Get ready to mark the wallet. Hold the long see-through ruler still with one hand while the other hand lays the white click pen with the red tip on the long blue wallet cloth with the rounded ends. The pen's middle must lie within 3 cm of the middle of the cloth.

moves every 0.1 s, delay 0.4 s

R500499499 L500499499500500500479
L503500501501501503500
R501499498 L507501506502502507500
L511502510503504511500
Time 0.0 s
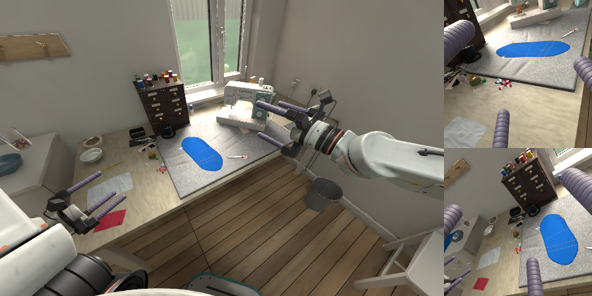C544 R532561350436507576574478564116e645544235 L404618321550507586586499449116e386520290

L514504514503505515500
L516505516503505517500
L516505517504505518500
L516505517504505518500
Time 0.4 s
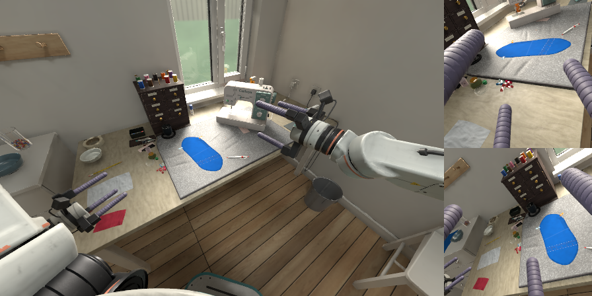C544 R532561350436507576574478564116e645544235 L407619325553511584583511446095e389519293

L516505518504505518500
L517505519504504518500
L517505520504504517500
L518506521504504517500
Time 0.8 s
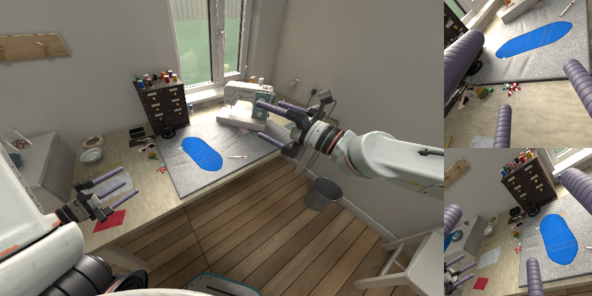C544 R532561350436507576574478564116e645544235 L413622332555520581574533442095e400515299

R500499499 L519506523504504518500
L520506525504503518500
L521506526504502518500
L522506527503502518500
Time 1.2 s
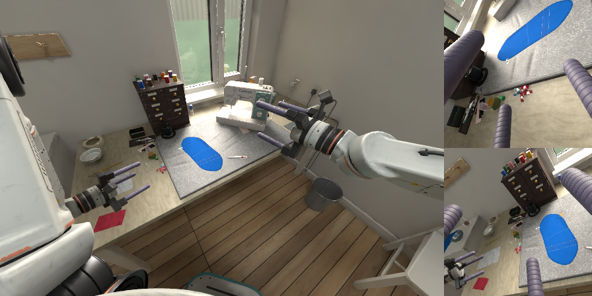C544 R532561349436507576574478564116e645544235 L422625343553531579555558440095e415513306

L524506528503502518500e562502506
L527507531502501517500e550498496
L530508534501500517500e538492487
L532508535500500517500e529490483
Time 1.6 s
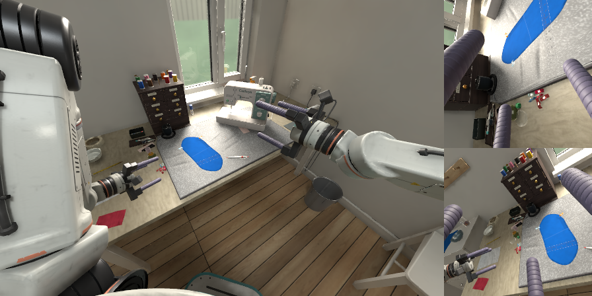C544 R532561350436507576574478564116e645544235 L430628354548540578537572441095e438512312

L534508535499500515500e526492485
L537508534497499513500e537499487
L539508532495499510500e547505488
L541508530494500508500e542508490
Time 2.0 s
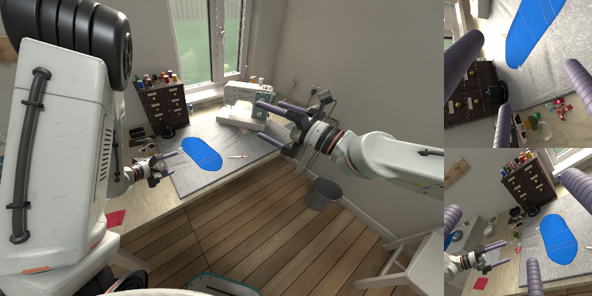C544 R532561349436507576574478564116e644544235 L443632370537550578515580442095e455510308

L542508527492501505500e529507492
L544508525490502503500e513504497
L545509522489503501500e495501505
L543508519489504498500e479500512
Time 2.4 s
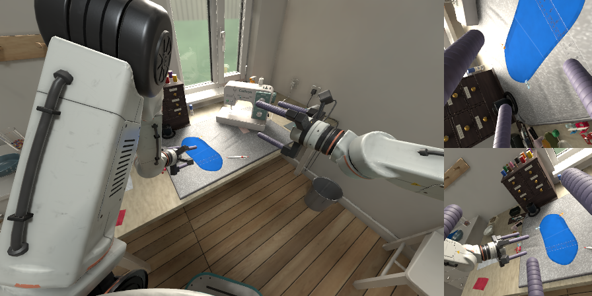C544 R532561349436507576574478564116e644544235 L463637386528562573502576435095e472511303

L539507514490504497500e465501518
L535506511490505496500e454503522
L526503508492505496500e457506521
L515501504496503497500e466506516
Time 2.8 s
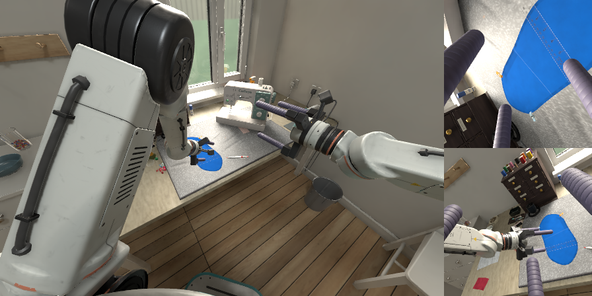C544 R532561349436507576574478564116e644544235 L481641395530572563499566425095e472512304

L510500501497502498500e471506513
L510501500497502498500e472508513
L510501501498502498500e469511514
L510503500497503498500e460516516
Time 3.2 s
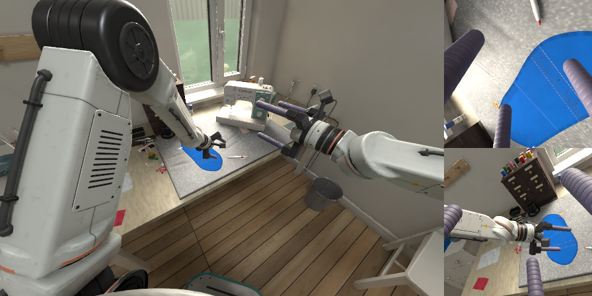C544 R532561349436507576574478564116e644544234 L493643399537577552497557418095e456513310

L510502500497503497500e450521518
L510501501498502497500e444528519
L511501501497502498500e444536518
L510500502497502498500e444543517
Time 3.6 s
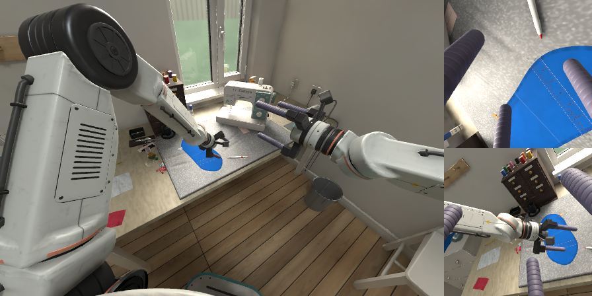C544 R532561349436507576574478564116e644544235 L498644400541578547496554416095e443517316

L515501502496504496500e451550517
L521501504495505494500e467551517
L525502503494506493500e483546516
L528502503493507492500e492545515
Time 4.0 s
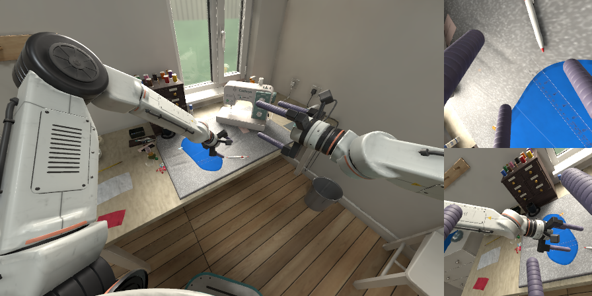C544 R532561349436507576574478564116e644544235 L504644401545579542494550413095e420530322

L531503502492508491500e498547515
L531503502493509490500e504545514
L526501502495508490500e507537511
L519500501496506492500e505530507
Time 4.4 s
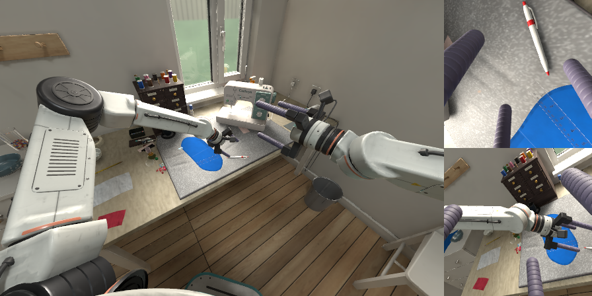C544 R532561349436507576574478564116e645544234 L514646403555577531491542410095e411549329

L510499499
hold
hold
hold
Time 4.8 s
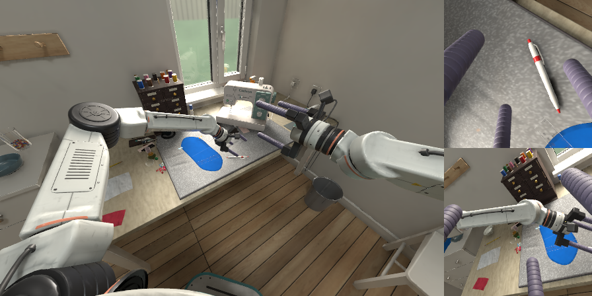C544 R532561349436507576574478564116e644544234 L525647404568571517486535408095e413565333

hold
hold
hold
L499498498
hold
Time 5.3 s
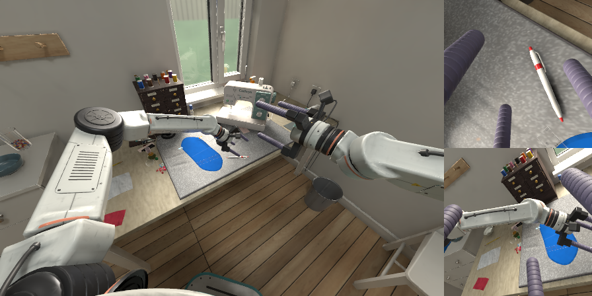C544 R532561349436507576574478564116e645544234 L526647404569571517486535408095e413566333

hold
L500499499
L500499499500500500460
L500506499500500500460
L499515500500500500460
L498522500
L498525500500499499460
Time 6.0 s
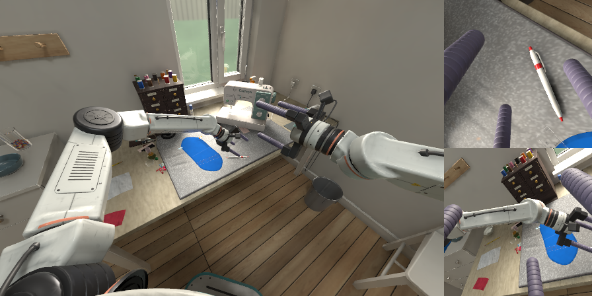C544 R532561349436507576574478564116e645544234 L526647404569571517486535408095e413565333

L499524499500499499472
L499520499
L499515499e503516502
L499512499
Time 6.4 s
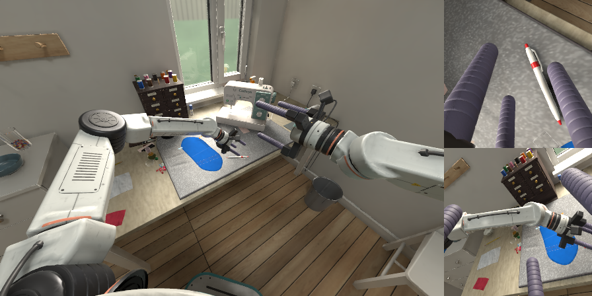C544 R532561349436507576574478564116e644544234 L525654405569571516486535407049e414571334

L499510499
L500507499
L500506499
L499505499
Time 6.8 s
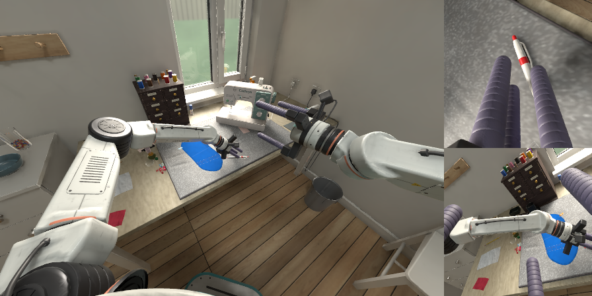C544 R532561349436507576574478564116e644544234 L525663404569570517487535407027e414576335

hold
L500503499
hold
hold
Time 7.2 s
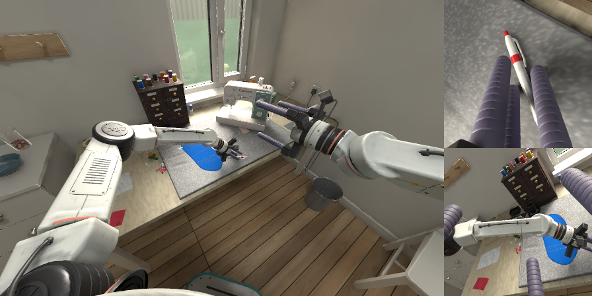C544 R532561349436507576574478564116e644544234 L525666405569570517487535407026e415578335

L500503499500500501490
L500504499500500501490
L500504499500500500490
L500503499500500500489
hold
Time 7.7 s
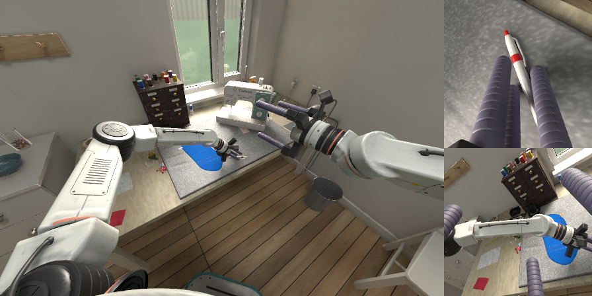C544 R532561349436507576574478564116e645544235 L525666405569570517487536407026e415578335

hold
hold
L501500499500501500496
L500494499500501500505
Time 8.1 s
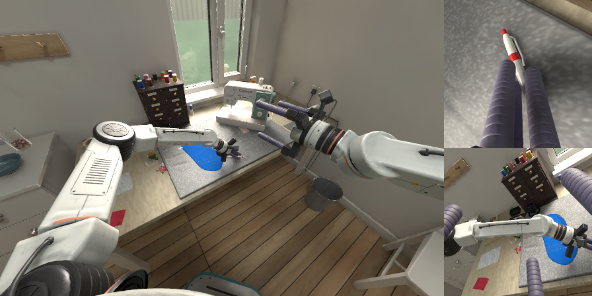C544 R532561349436507576574478564116e645544235 L525667405569571517487535407014e415578335

L498484499500499500500
L486472502500497500500
L472467506500494500500e480478492
L460476509500491500500e474484489
L452491511500489500500
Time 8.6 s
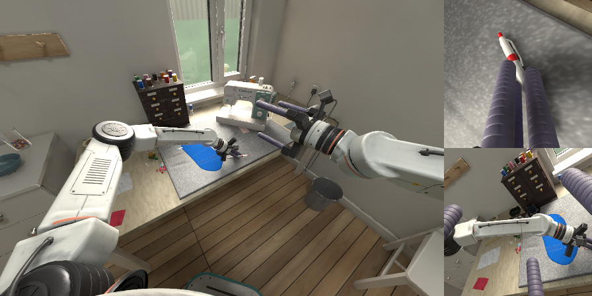C544 R532561349436507576574478564116e644544234 L524663405569571518487535407012e414576334

L449498512500488500500
L449499513500488500500
L449501512500489500500e477498487
L449503512500489500500e478500487
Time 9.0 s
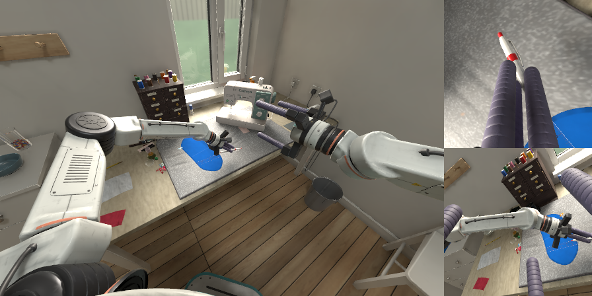C544 R532560349436507576574478564116e645544234 L506655409565570528501536407012e403567330

L449506511500488500500e481500488
L451507511500489501500e484501489
L460507509500492501500
L471506507500495500500
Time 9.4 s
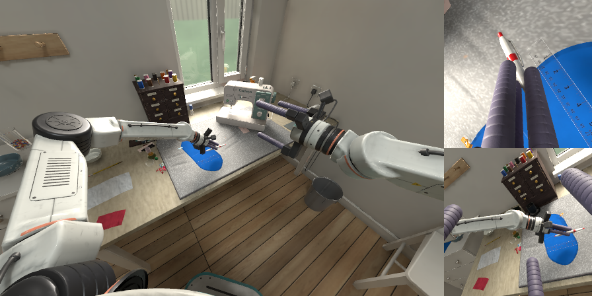C544 R532561349436507576574478564116e645544234 L483656415560570539518535408012e392565323

L485504503
L496500500
hold
L501498499
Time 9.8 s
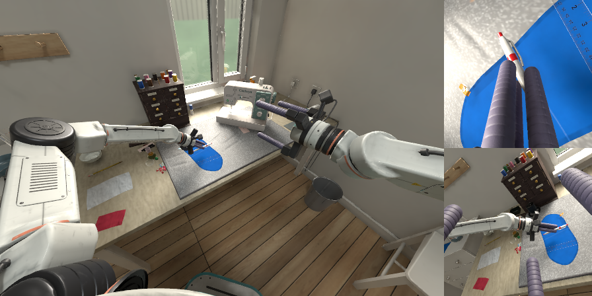C544 R532561349436507576574478564116e645544234 L468659419555570545527535410012e385566318

hold
hold
hold
hold
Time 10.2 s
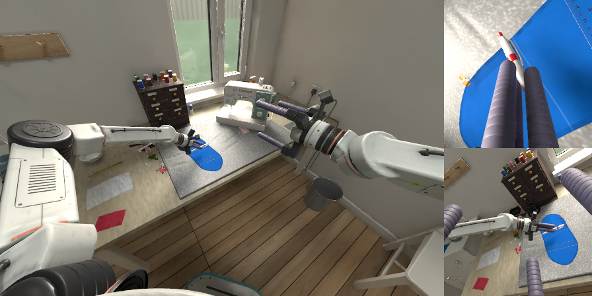C544 R532561349436507576574478564116e645544234 L467659419555570545527535411012e385566318

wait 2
R500499500
R499500502501499498500
R497502504502498497500
R496504507502498496500
R496505509503498495500
R494506511503496494500e494495516
R492508513503496492500e493494519
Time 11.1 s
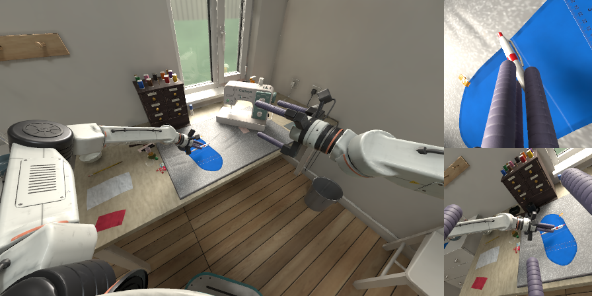C544 R531561351435508575572475565116e644544236 L467659419555570545527535411012e385566318

R490511514504495491500e492497523
R489514516504494490500
R489517518504494489500
R487520518504494489500
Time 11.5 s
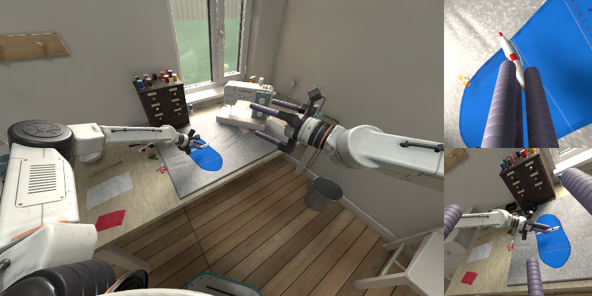C544 R527565357432512572565464567116e642542243 L467660419555570545527535411012e385566318

R486523518504493488500
R486527519504493486500
R485530520505493486500
R484533521505493486500e482509535
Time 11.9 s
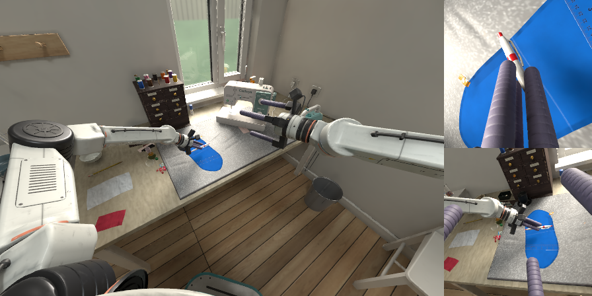C544 R523572364428518567553452570116e638541254 L467660419555571545527535411012e385566318

R484536521504493485500e481512535
R484538521504493484500e480514535 L501498498
R483541522504493483500e477516536
R484541521504493484500e477518534
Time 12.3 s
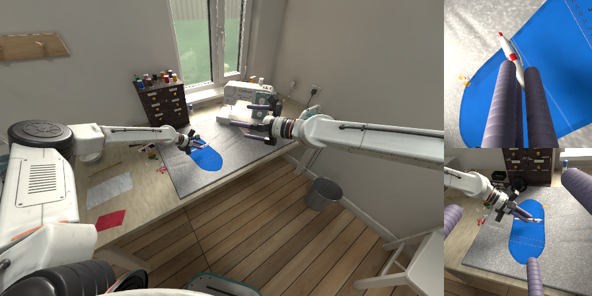C544 R515588375426531559530436571116e631543268 L467660419555570545527535411012e385566318

R485540520504494485500e477519531
R486540519504495485500e476520529
R487540518505495486500e476523527
R487538518505496487500e475522525
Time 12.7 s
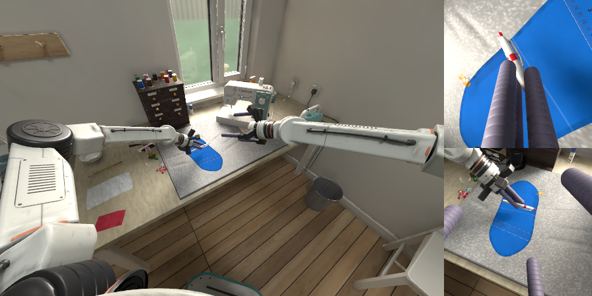C544 R508604384428544554508428569116e621549282 L467660418555570545528535411012e385566317

R487536517504497487500e474521523
R488533516504498487500e476524520
R489531514504498489500e476522518
R490528513504498490500e477520515
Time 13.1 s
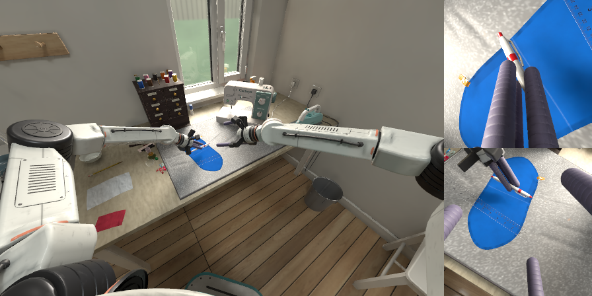C544 R501624394436557551484425564116e611558294 L467660418555570545528535411012e385566317

R491525512504499490500e479522513
R491523510504499492500e481522511
R492519508504499493500e482517509
R494517507503500494500e484515507
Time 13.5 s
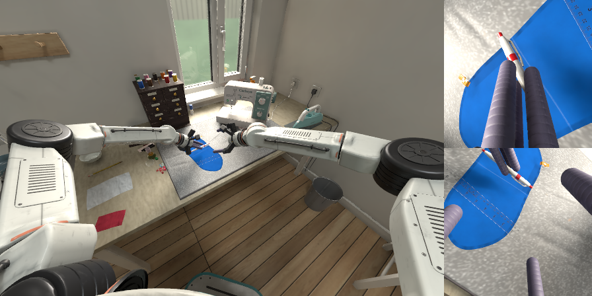C544 R496637400443564552470425559116e601567301 L467659418555570545528535411012e385566317

R495513506503501495500e487513505
R496509504502500496500e488512505
R497507502501500497500e491510504
R499503501502500498500 L501498499
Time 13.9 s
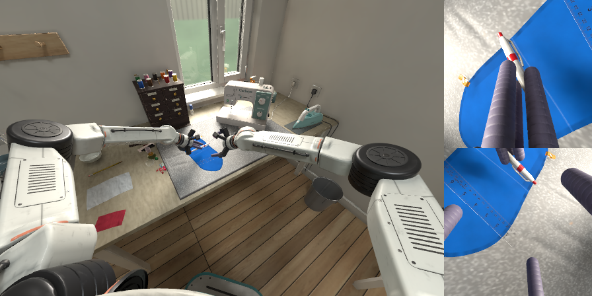C544 R492647404450567555461426555116e593575305 L467659418555570545527535411012e385566317

R499502499501500499500
hold
hold
hold
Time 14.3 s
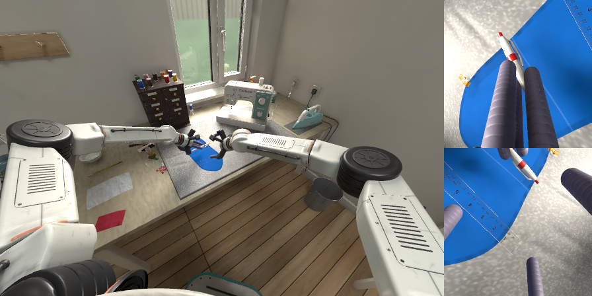C544 R491650406454568557457427553116e590578306 L467660418555570545527535411012e385566317

hold
hold
R501498497
hold
R501498498
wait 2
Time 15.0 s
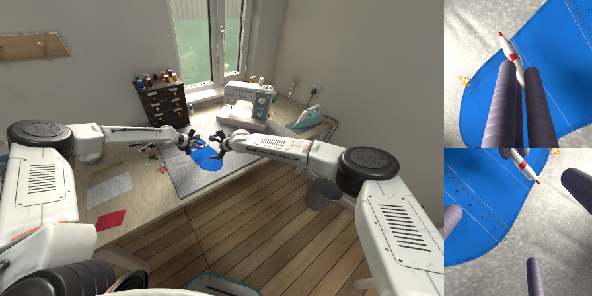C544 R491651406454568557457427553116e590578306 L467660418555570545527535411012e385566317

R500504499500500500460 L500500498
R500510500501500500460 L500502498500499500500
R500514501501500500460 L500504498500498501500
R500514502500500500460 L500504498501498501500
R499515501500500500460 L500504498
R499516499500500500460e494516501 L500503498500499500500
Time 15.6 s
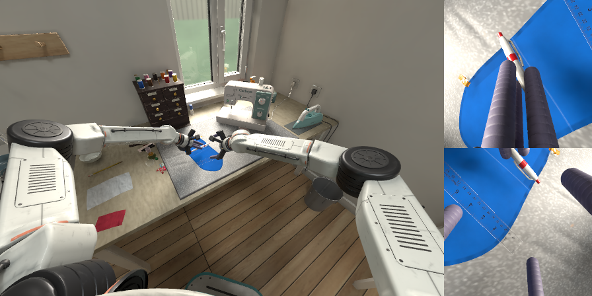C544 R491652406454568557457427553107e589579307 L467660418555570545528535411012e385566317

R500515500500500500460 L500502499500498500500
R501514500 L501502499
R501512499501500500460 L501502498
R500509498501500500460 L500502498
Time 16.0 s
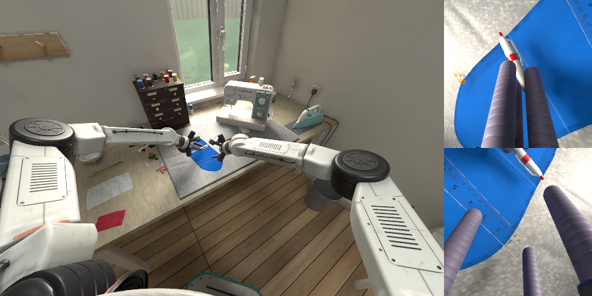C544 R490660407454568557457427553076e587584307 L467663418553571547530536411012e386565318

R500507498 L500501498
R500508498 L500501499
R501506499 L501502499
L501502499
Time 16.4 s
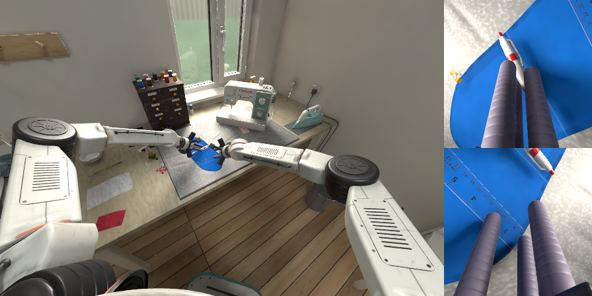C544 R490665408454568557457427552036e586587307 L467664418553571547531536412012e387565319

L501501499
R501504498 L501501499
hold
L501500499
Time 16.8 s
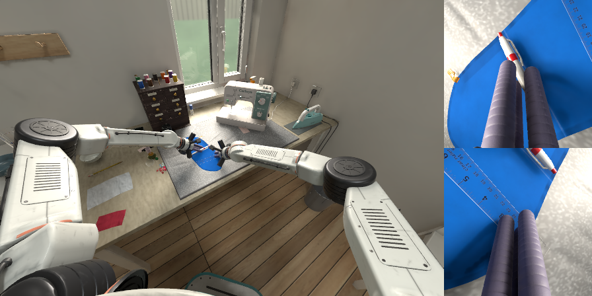C544 R490667408453567557457426552008e586588307 L467665418553571547531536412012e387566319

hold
hold
hold
hold
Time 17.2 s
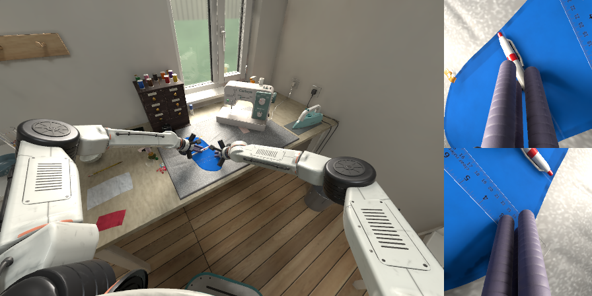C544 R490667408453567558457426552008e586588307 L467666418553571547531536412012e387567319

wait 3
L501499499500500500510
L501499499500500500508
hold
L500499499
hold
hold
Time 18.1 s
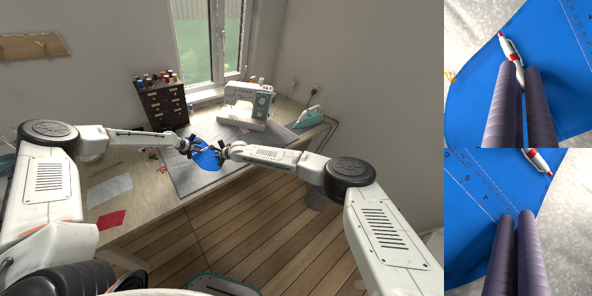C544 R490667408453567558457426552008e586588307 L467667418553571547531536412019e387567319

hold
hold
L500497499
L498485497
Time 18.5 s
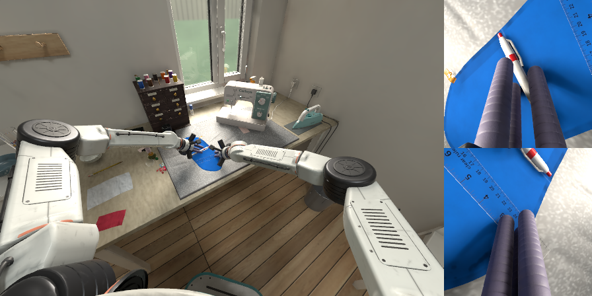C544 R490666408453567558457426551008e586588307 L467666418553571547531536412020e387567320

L494471493e491485490
L485464485e483479481
L479467479e478483476
L486480485e485493484
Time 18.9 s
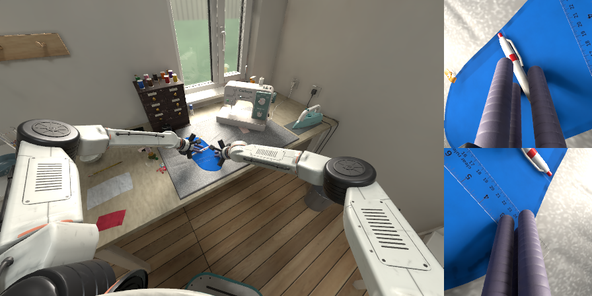C544 R490667408453567558457426552008e586588307 L466666418553571547531536412020e387565318

Le496500496
hold
hold
hold
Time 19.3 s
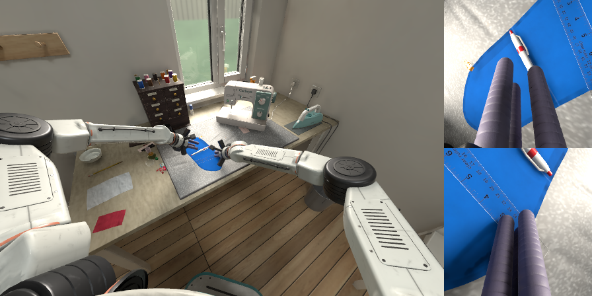C544 R490667409453567558457426552008e586588308 L460651412553570548531536412020e379557310

hold
hold
R501493497499500500540 L499495497500500500540
R502482496499500500540 L496491495500500500540
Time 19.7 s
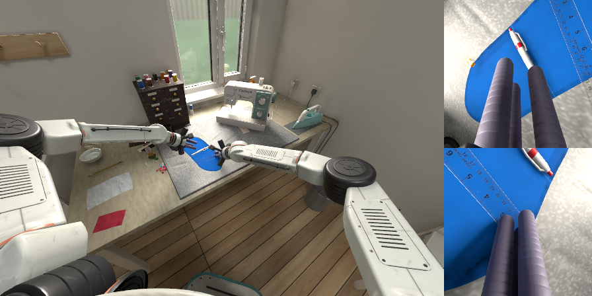C544 R490667408453567557457426552008e586588307 L459651411553571547531536412020e379557310

R505468493500500500540 L494487493500500500540
R509462487500500500540e515479497 L493484491500500501540
R513462483500500500540e521480493 L493483491500500501540e493496491
R515467480499500500540e522481491 L494485492500500500540e491502490
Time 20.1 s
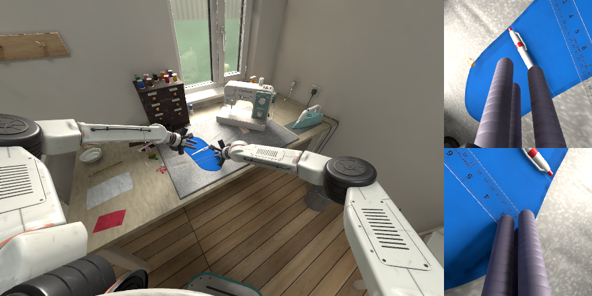C544 R490665408453568557457426552008e587585307 L459650411553571547531536412032e378556308

R513474482499500500540 L494490493500500500536
R510480487500500500531 L495490495
R506490493
hold
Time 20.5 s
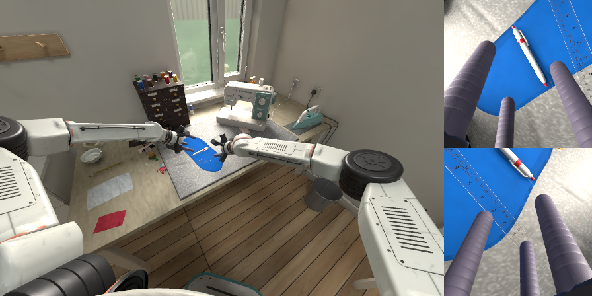C544 R495650403454568557457426552073e597576304 L455645408553571547531536412093e374555303

hold
R500500498 L501498499
hold
hold
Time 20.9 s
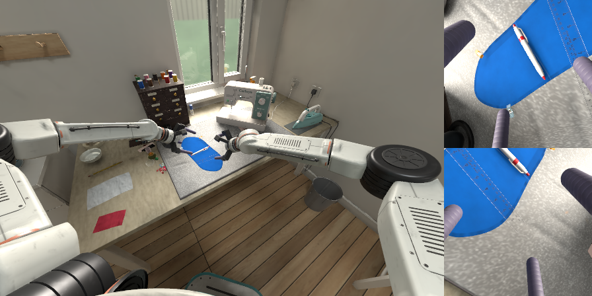C544 R498643398454568557457427553116e601572302 L454642406553571547531536412115e372554301

hold
hold
hold
L500498498
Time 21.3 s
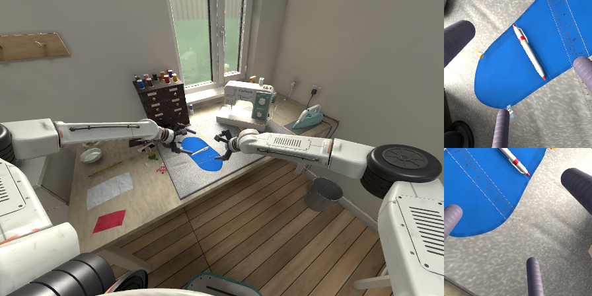C544 R498643398454568557457427553116e601572302 L454642406553571547531536412115e372554301

hold
hold
hold
hold
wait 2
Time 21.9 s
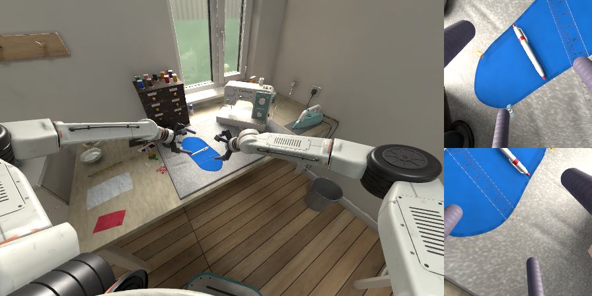C544 R498643398454568557457427553116e601572302 L454642406553571547531536412115e372554301

hold
hold
hold
hold
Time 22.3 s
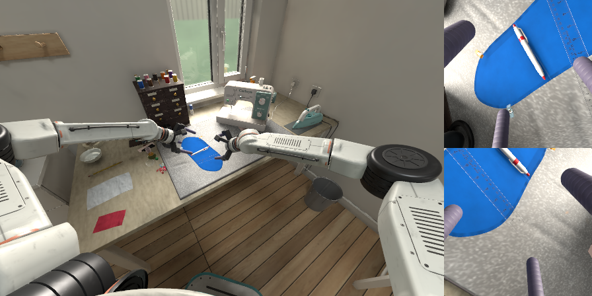C544 R498643398454568557457427553116e601572302 L453642406553571547531536412115e372554301

hold
hold
hold
hold
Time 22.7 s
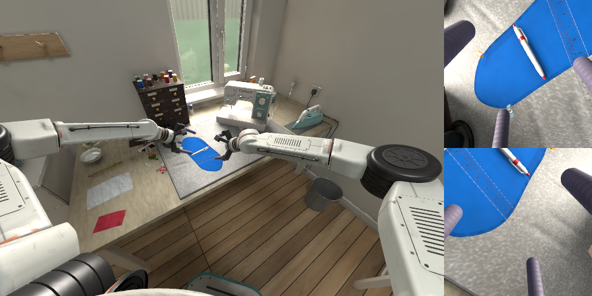C544 R498643398454568557457427553116e601572302 L453642406553571547531536412115e372554301

done
